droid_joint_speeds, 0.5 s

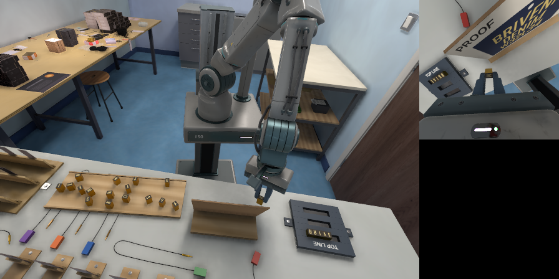R joints -46 30 -40 121 38 37 17, 482 110 884, 6 7 -100, -60 -79 -9, 16. Torso joints 495. Base. Camera 793 -91 1381, -74 8 -66, 6 100 6

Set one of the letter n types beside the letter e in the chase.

[-0.54, 0.54, -0.31, -0.64, 0.25, 0.27, 1.82, 1.00, 0.001, 0.000, 0.000, 0.000]
